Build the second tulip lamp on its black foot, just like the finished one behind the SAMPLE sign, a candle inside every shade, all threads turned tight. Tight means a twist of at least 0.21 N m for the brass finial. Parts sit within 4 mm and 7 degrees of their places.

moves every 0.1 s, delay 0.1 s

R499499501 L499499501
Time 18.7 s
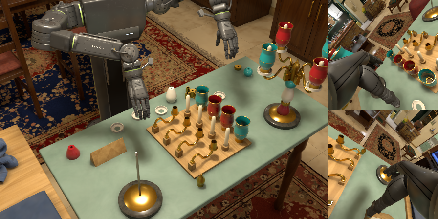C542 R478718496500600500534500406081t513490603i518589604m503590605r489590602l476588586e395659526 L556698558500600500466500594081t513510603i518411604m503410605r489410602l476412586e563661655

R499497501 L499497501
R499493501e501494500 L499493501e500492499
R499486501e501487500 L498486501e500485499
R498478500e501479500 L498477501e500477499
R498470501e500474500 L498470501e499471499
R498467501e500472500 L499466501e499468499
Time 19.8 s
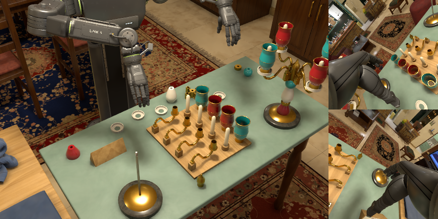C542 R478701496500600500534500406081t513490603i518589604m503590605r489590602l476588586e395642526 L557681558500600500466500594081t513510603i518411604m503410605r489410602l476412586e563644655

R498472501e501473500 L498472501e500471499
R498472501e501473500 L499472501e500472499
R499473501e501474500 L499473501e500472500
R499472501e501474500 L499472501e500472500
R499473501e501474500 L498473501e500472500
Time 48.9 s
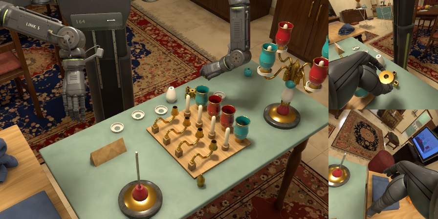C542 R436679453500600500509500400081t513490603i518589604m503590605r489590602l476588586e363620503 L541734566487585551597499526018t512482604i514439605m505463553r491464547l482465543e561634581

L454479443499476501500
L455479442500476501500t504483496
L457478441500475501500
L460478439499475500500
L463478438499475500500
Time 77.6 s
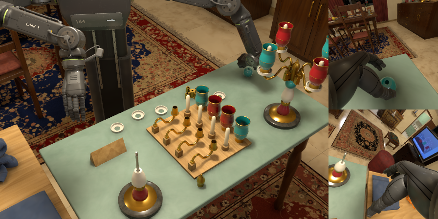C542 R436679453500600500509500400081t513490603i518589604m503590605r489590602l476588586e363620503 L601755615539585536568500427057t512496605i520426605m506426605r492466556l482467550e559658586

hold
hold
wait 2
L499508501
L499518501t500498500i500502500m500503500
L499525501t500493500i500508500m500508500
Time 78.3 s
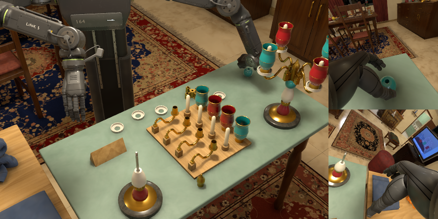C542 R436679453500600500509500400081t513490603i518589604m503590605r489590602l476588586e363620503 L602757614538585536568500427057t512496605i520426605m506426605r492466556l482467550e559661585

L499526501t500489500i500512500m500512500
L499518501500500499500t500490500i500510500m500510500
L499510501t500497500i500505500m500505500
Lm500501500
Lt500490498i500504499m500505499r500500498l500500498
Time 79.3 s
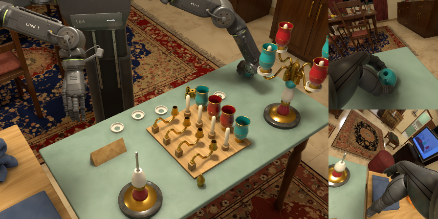C542 R436679453500600500509500400081t513490603i518589604m503590605r489590602l476588586e364620503 L601765614539585536568500427036t513486604i520438605m505436605r492466553l483467547e556670583

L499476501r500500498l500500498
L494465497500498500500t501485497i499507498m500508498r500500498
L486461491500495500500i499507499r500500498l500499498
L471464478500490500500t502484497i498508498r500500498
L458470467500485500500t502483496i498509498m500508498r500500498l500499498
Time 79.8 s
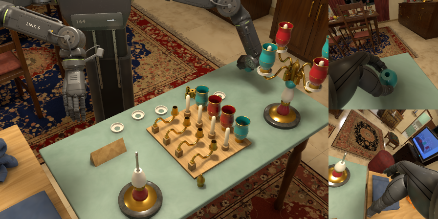C542 R436679453500600500509500400081t513490603i518589604m503590605r489590602l476588586e363620503 L598754612538585538571499430035t512486604i521438605m506437605r492466550l482466545e560655586

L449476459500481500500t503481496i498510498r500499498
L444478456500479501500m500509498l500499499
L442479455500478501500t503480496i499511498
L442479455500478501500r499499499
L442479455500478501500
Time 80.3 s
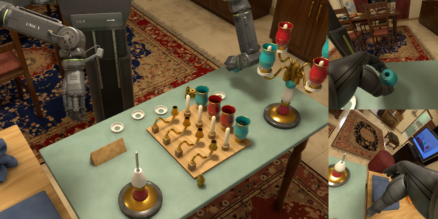C542 R436679453500600500509500400081t513490603i518589604m503590605r489590602l476588586e363620503 L577745595527585546587499451035t513486604i521438605m505438605r492465548l482465543e561646589

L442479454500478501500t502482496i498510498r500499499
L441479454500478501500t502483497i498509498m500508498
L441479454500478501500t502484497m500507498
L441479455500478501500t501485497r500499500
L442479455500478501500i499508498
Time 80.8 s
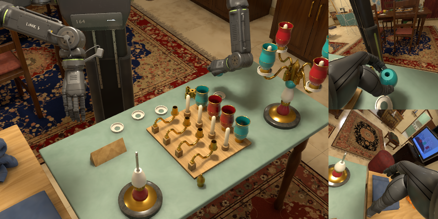C542 R436679453500600500509500400081t513490603i518589604m503590605r489590602l476588586e364620503 L554737577512585551598499478035t513486604i520438605m505438605r492464547l482465543e561643590

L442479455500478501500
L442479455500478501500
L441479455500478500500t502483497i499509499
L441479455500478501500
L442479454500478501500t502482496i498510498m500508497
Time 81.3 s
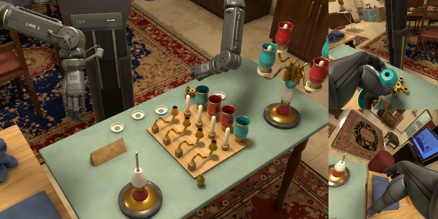C542 R436679453500600500509500400081t513490603i518589604m503590605r489590602l476588586e364620503 L532729559497585553600499507035t513486604i520438606m505438605r492464547l482465543e561643589

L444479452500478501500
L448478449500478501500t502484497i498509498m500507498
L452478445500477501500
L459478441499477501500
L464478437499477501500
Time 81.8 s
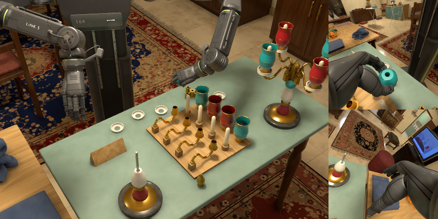C542 R436679453500600500509500400081t513490603i518589604m503590605r489590602l476588586e364620503 L512722539482585550594499535035t513486604i520438605m505438605r492464547l482465543e561647583

L470478434499478501500e497515471
L474478431499478501500e496513468
L477478430500478500500
L478478430500478500500
L478478430499478500500
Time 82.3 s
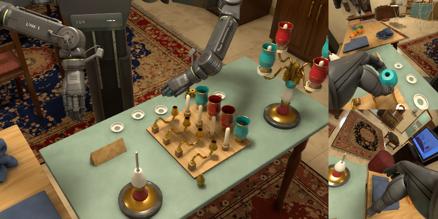C542 R436679453500600500509500400081t513490603i518589604m503590605r489590602l476588586e364620503 L501714512468585543579499561035t513486604i520438605m505438605r492464547l482465543e559653571

L477478430499478500500
L477478430499478500500
L477478431499478500500
L477478431499478500500
L477478431499478500500e480500456
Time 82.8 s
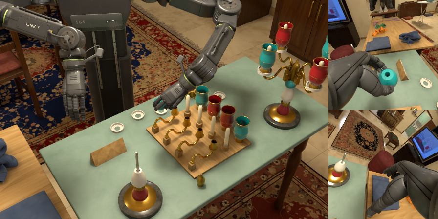C542 R436679453500600500509500400081t513490603i518589604m503590605r489590602l476588586e364620503 L493706484458585532559499581035t513486604i520438605m505438605r492464547l482465543e554656556

L477478431499478500500e478497456
L477478430499478500500t501483497e475494455
L477478430498478500500
L477478431498478500500
L477478431499478500500
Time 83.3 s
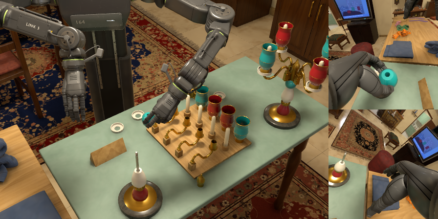C542 R436679453500600500509500400081t513490603i518589604m503590605r489590602l476588586e364620503 L485698456450585519534499594035t512486604i520438605m505438605r492464547l482465543e545655538

L477479433499478500500
L479487442499481500500
L483498454498484500500
L489511471e475501479
L494519485499494499500e483506488
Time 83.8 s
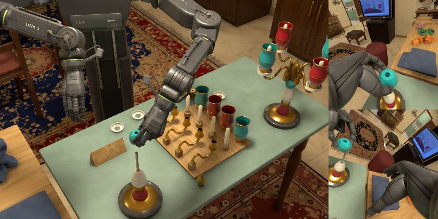C542 R436679453500600500509500400081t513490603i518589604m503590605r489590602l476588586e363620503 L477695434447585506511499599035t512486604i520438605m505438605r492464547l482465543e532653525

L498517495e490507494
Le494507497
hold
hold
hold
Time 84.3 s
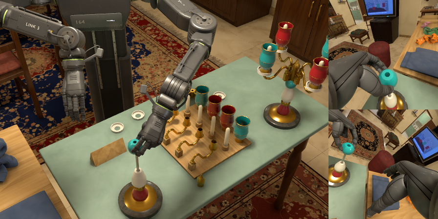C542 R436679453500600500509500400081t513490603i518589604m503590605r489590602l476588586e363620503 L477700432447585505508500600035t512486604i520438605m505438605r492464547l482465543e530655523

hold
L499499501501500501500
L501500500504500502500
L501501500506500502500
L501503500
L500505501
L500506501
